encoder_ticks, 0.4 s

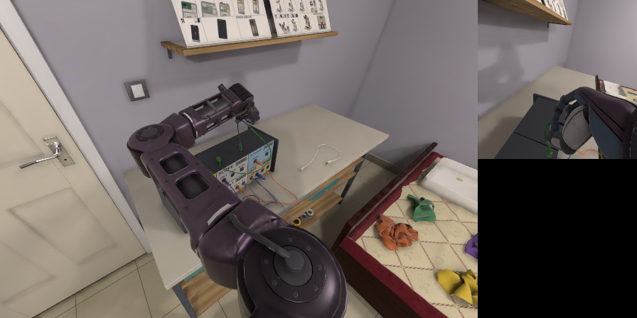R joints 89 20 85 90 -64 -54 11, 336 -685 1154, 47 -25 -85, -47 -89 0, 0, tips 15 29 90, 18 39 91, 6 37 55, -9 35 48, -18 35 44. Torso joints 769. Base. Head -66 39. Camera 85 -82 1501, 31 -71 -63, -92 -40 0
3062,2274,3018,3074,1316,1439,2177,0,15,29,90,18,39,91,6,37,55,-9,35,48,-18,35,44,769,0,0,2048,1292,2492

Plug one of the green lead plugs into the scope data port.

3038,2315,3019,2896,1240,1491,2344,0,15,33,88,17,35,88,6,37,55,-9,35,48,-18,34,44,769,0,0,2048,1292,2492
